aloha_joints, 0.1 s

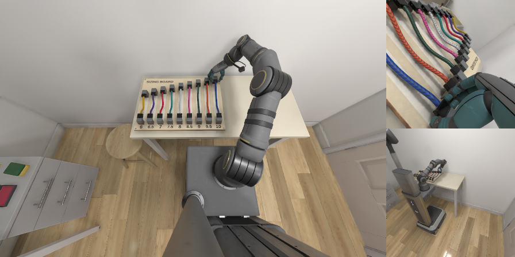R joints 22 54 26 60 17 76 -106, 563 28 850, 2 1 -100, -9 100 0, 29, tips 18 18 104, 18 62 106, 3 58 105. Torso joints 466. Base. Head 0 66. Camera 0 158 1415, 41 0 -91, 0 -100 0
[0.385, 0.950, 0.447, 1.045, 0.291, 1.318, -1.845, 0.37, 0.018, 0.018, 0.104, 0.018, 0.062, 0.106, 0.003, 0.058, 0.105, 0.466, 0.000, 0.000, 0.000, -0.001, 1.149]

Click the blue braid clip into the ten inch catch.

[0.384, 0.942, 0.448, 1.039, 0.291, 1.329, -1.838, 0.45, 0.015, 0.015, 0.104, 0.018, 0.063, 0.106, 0.003, 0.066, 0.105, 0.466, 0.000, 0.000, 0.000, -0.001, 1.148]
